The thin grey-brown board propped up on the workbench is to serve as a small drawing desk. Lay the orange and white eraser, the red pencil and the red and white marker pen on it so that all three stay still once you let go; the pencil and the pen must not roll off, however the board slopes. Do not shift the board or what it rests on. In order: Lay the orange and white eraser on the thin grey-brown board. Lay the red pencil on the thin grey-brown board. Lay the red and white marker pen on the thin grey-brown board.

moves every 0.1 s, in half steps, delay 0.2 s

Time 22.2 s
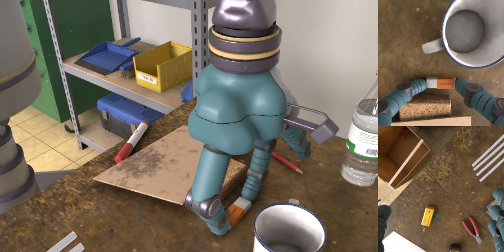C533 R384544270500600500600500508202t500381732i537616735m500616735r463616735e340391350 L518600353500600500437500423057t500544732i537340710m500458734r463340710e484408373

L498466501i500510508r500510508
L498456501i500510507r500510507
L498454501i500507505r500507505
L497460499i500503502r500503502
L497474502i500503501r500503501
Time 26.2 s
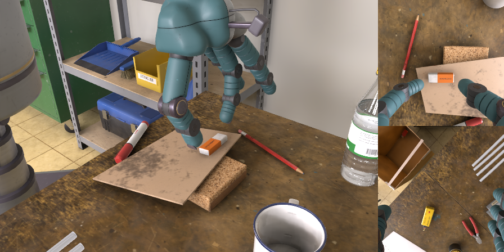C533 R384544270500600500600500508202t500381732i537616735m500616735r463616735e340392350 L510585390511599490437500423070t500550732i537340711m500452735r463340711e497388408

L499496503i500494494r500494494
Li500496496r500496496
Li500496496r500496496
hold
R497492502 L498492501i500496496r500496496
R497482502e502494496 L498482501i500496496r500496496e498490494
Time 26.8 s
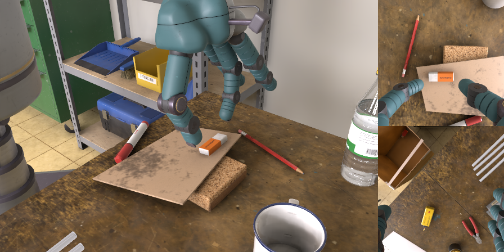C533 R384544270500600500600500508202t500381732i537616735m500616735r463616735e340392350 L510585390511599491437500423071t500551732i537343713m500452735r463343713e496388409

R497468502e504478495 L498468501i500492493r500496496e500476493
R498452501e504466495 L498454501r500496497e500462493
R499444503e503460498 L498444504r500495496e495454496
R499446503e503462498 L498446504i500494494e495454496
R497450502e502464496 L497450502i500496496r500494494e497458495
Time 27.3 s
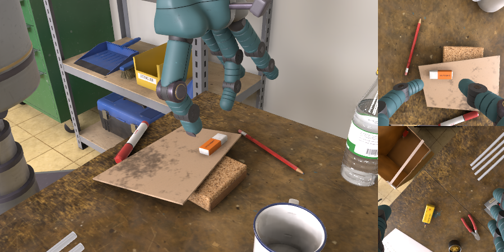C533 R384537270500600500600500508202t500381732i537616735m500616735r463616735e339386350 L510578389511599491437500423071t500551732i537340710m500452735r463345715e496382409

R497454502e502466496 L497456502i500496496r500494494e500462493
R498456501e504466495 L498456501i500494495r500494494e500464493
R498458501e505468494 L498458501r500496496e502466492
R498456501e504466495 L498456501i500496497e502464492
R497452502e504464495 L497454502e500462493
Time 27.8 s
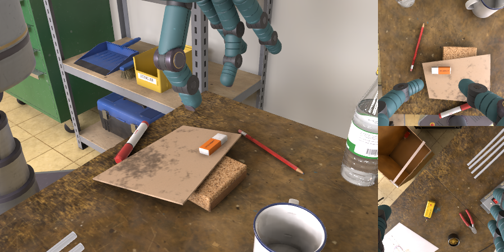C533 R384524270500600500600500508202t500381732i537616735m500616735r463616735e339372351 L510565390511599491437500423071t500551732i537336707m500452735r463343713e495367409

R497452502e502464496 L497452502i500502501r500496497e501460494
R498460504e505468494 L497460502i500497497e506468491
R498476504e506480491 L498474501i500496496e509482489
Li500496496r500494494e506498491
Li500494494r500494494
